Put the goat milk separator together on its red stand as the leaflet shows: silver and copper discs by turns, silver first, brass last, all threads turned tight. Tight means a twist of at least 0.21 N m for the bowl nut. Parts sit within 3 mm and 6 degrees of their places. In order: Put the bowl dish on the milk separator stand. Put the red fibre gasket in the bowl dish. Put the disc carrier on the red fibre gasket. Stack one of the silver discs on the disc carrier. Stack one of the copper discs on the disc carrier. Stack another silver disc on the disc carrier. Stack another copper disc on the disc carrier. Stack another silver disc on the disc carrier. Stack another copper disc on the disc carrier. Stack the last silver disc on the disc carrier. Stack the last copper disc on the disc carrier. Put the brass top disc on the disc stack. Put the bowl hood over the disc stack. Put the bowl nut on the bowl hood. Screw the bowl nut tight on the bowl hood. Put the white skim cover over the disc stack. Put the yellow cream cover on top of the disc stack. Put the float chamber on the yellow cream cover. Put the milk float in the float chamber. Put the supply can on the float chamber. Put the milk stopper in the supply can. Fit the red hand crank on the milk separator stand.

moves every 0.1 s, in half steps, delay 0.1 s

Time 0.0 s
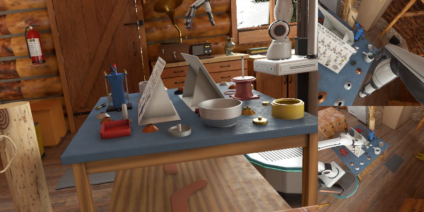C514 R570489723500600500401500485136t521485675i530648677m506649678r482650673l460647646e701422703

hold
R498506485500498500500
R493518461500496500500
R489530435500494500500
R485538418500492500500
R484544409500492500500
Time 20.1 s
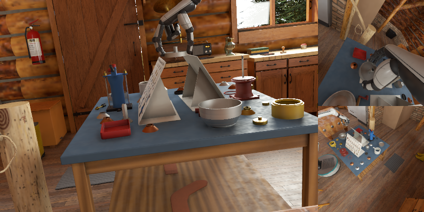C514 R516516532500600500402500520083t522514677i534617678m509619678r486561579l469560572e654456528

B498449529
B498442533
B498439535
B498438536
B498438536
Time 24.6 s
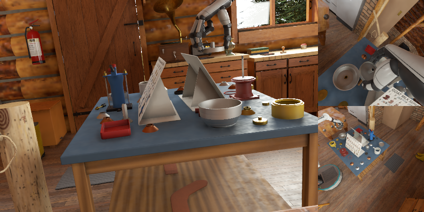C514 R553516537500600500401500486083t522514676i534617678m509619678r486561579l469560572e683456580

hold
hold
hold
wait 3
Rt499513500m500494500
hold
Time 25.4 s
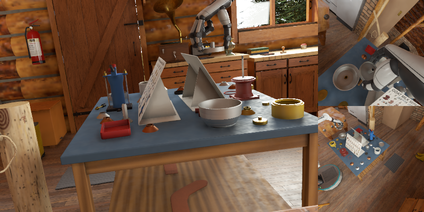C514 R552516537500600500401500485083t522514676i534617678m509619678r486561579l469560572e683456580

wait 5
Rt501513499
hold
hold
hold
hold
E505500
E518500
E539500
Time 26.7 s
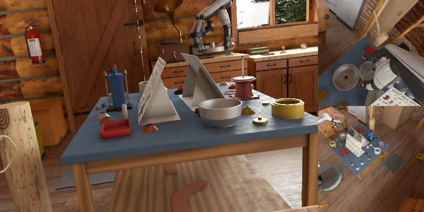C514 R552516537500600500401500485083t521514677i534618678m509619679r486561579l469560572e683456580

E563500
E588500
Rr501500500 E612500
Rt502513499 E632500
E650500
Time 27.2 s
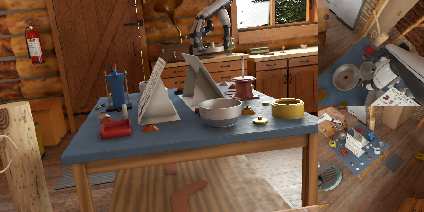C514 R552516537500600500401500485083t521514677i534618678m509619679r487561579l469560572e683456580

Rr499500500 E664500
E672500
E677500
E676500
E674500
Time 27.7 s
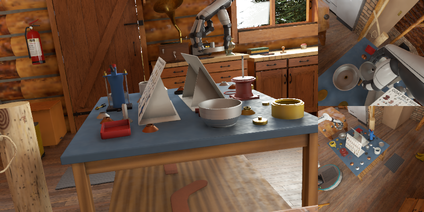C514 R552516537500600500401500485083t522514677i534618678m509619679r486561579l469560572e683456580

E666500
E653500
E636500
E617500
Rr501500500 E595500
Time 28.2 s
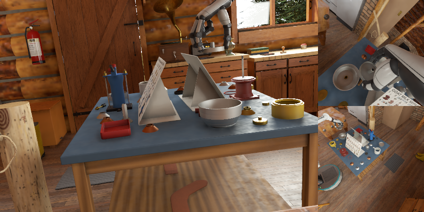C514 R552516537500600500401500485083t522514677i534618678m509619679r486561579l469560572e683456580

Rt500513500r500501500 E570500
Rr500501500 E543500
Rr500501500
Rt500513499r500500499
hold
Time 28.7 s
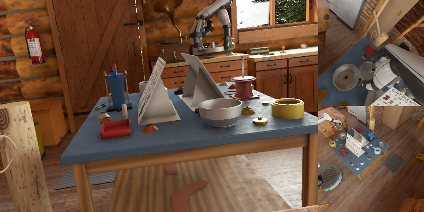C514 R552516537500600500401500485083t522514677i534618678m509619679r487562580l469560572e683456580

Rr500500499
Rr499500500
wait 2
E493500
E478500
E456500
E431500
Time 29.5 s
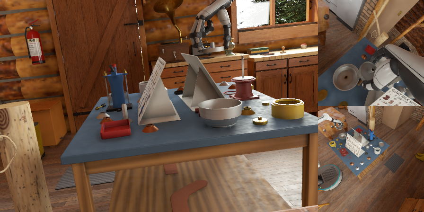C514 R552516537500600500401500485083t522514677i534618678m509619679r486561579l469560572e683456580

E407500
E384500
E364500
E348500
E335500
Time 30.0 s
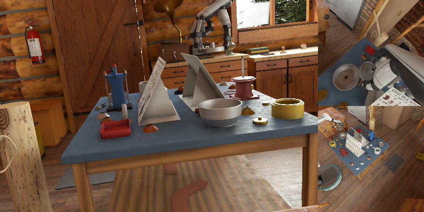C514 R552516537500600500401500485083t522514677i534618678m509619679r486561579l469560572e683456580

Rr501500500 E326500
Rl500499500 E322500
E322500
Rr499500500 E327500
E337500
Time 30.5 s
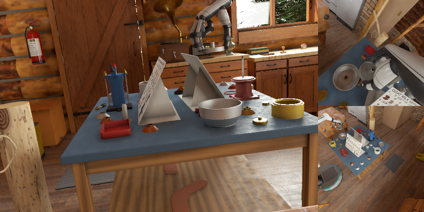C514 R552516537500600500401500485083t522514677i534618678m509619679r487561579l468559572e683456580

E350500
E366500
E387500
E411500
E436500
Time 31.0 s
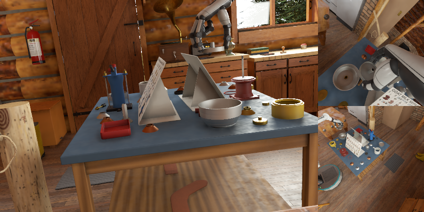C514 R552516537500600500401500485083t522514677i534618678m509619679r486561579l468559572e683456580

E462500
hold
hold
hold
hold
hold
